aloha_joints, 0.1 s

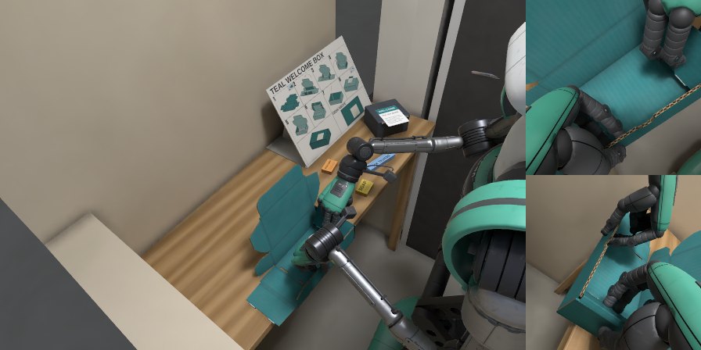R joints 21 25 -39 104 55 -70 -43, 388 -11 46, 4 2 -100, 13 99 3, 22, tips 15 30 123, 24 66 124, 7 67 124, -10 41 62, -21 40 56. L joints -4 12 -12 119 16 -89 10, 360 132 37, -31 -9 -95, -94 21 28, 0, tips 14 -38 123, 23 -52 124, 1 -51 125, -10 -43 56, -22 -42 51. Torso joints 330. Base. Camera 108 590 910, 47 -54 -70, -82 -55 -13
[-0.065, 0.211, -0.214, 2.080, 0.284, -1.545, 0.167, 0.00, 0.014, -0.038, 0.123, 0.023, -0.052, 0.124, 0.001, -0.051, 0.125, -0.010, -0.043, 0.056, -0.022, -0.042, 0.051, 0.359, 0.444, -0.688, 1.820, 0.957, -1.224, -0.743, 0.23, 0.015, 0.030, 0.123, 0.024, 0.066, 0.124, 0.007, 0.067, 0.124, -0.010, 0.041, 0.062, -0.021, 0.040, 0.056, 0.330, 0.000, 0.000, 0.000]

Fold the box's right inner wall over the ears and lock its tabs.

[-0.058, 0.209, -0.214, 2.076, 0.283, -1.554, 0.170, 0.00, 0.016, -0.062, 0.112, 0.021, -0.042, 0.120, 0.005, -0.039, 0.118, -0.010, -0.043, 0.056, -0.021, -0.041, 0.052, 0.357, 0.445, -0.697, 1.794, 0.944, -1.220, -0.752, 0.07, 0.016, 0.035, 0.122, 0.023, 0.064, 0.124, 0.006, 0.063, 0.124, -0.010, 0.041, 0.062, -0.021, 0.040, 0.056, 0.330, 0.000, 0.000, 0.000]
